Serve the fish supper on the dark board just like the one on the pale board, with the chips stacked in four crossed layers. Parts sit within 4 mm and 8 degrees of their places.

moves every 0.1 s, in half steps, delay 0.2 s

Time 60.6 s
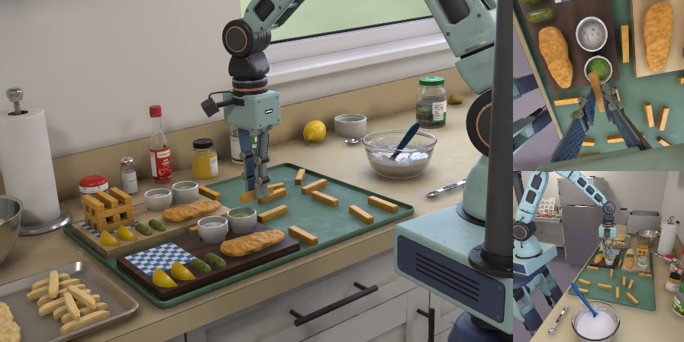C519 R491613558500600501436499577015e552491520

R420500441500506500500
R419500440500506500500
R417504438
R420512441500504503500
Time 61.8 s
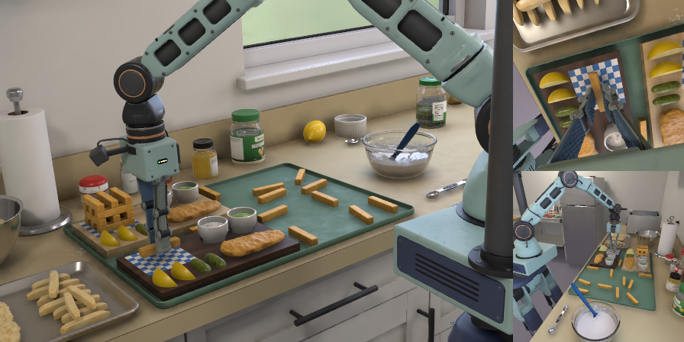C519 R450624527500600500442500582015e524509512

hold
R500506500
R500512500
R500512500
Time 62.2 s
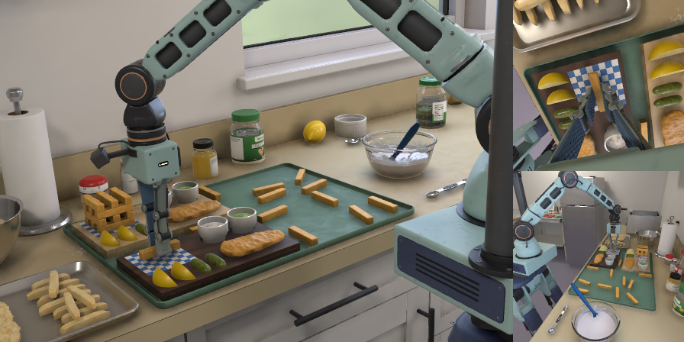C519 R450624527500600500442500582015e524509512

R500506500500502500508
hold
hold
hold
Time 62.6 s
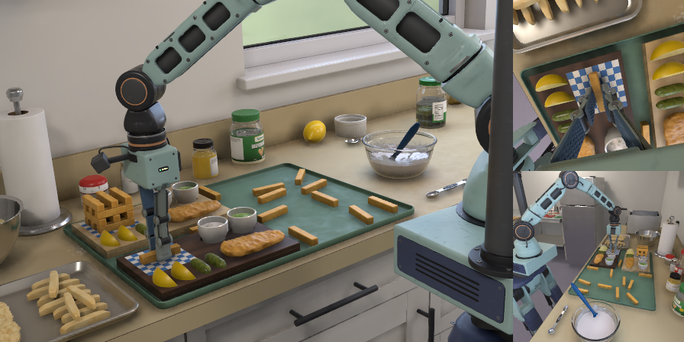C519 R450627527500600500443500582017e523510512

R500496500
R500484500
R504470505500500500540
R517458522501508502540
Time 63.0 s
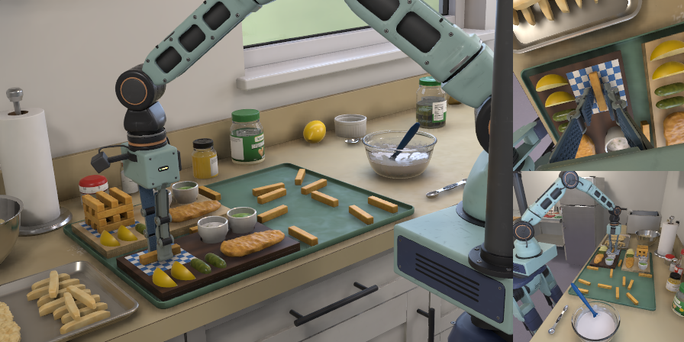C519 R450626527500600500443500582023e523510512

R535458541500518500540
R552472559500528500540
R562488571500534500533
R565496576499536498500e530480515
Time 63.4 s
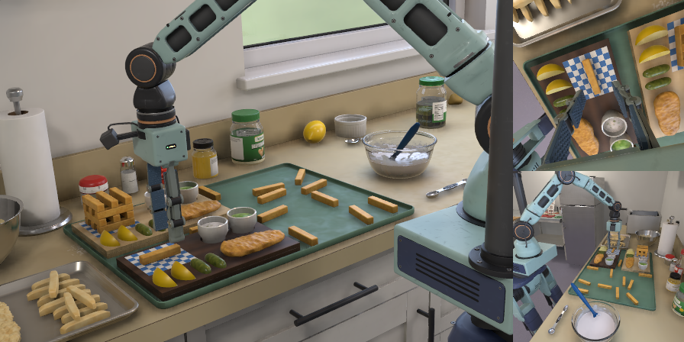C519 R455617533499600500451499587061e528505513

R565500576499536498500
R567502577500536500500
R565500576500534500500
R565500576500534500500
